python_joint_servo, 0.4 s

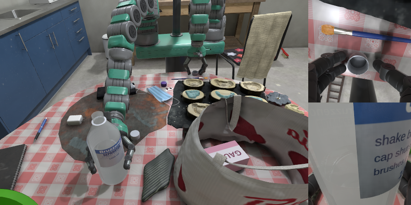R joints -12 24 19 16 -34 -14 101, 995 -327 75, 99 0 -14, 0 -100 0, 74, tips 0 -48 145, 12 43 147, -12 43 147. L joints -26 7 -5 35 24 8 98, 390 40 19, 0 0 -100, 0 -100 0, 42, tips 0 30 145, 12 -29 147, -12 -29 147. Camera 1321 -197 515, -81 1 -59, 5 100 -5
right.servo_j([-0.218, 0.417, 0.340, 0.286, -0.600, -0.249, 1.756])
right.gripper.move(0.074)
right.move_thumb(0.000, -0.048, 0.145)
right.move_index(0.012, 0.043, 0.147)
right.move_middle(-0.012, 0.043, 0.147)
left.servo_j([-0.462, 0.116, -0.084, 0.605, 0.413, 0.134, 1.705])
left.gripper.move(0.042)
left.move_thumb(0.000, 0.030, 0.145)
left.move_index(0.012, -0.029, 0.147)
left.move_middle(-0.012, -0.029, 0.147)

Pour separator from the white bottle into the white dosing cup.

right.gripper.move(0.060)
right.move_thumb(0.000, -0.041, 0.145)
right.move_index(0.012, 0.035, 0.147)
right.move_middle(-0.012, 0.035, 0.147)
left.gripper.move(0.040)
left.move_thumb(0.000, 0.029, 0.145)
left.move_index(0.012, -0.027, 0.147)
left.move_middle(-0.012, -0.027, 0.147)
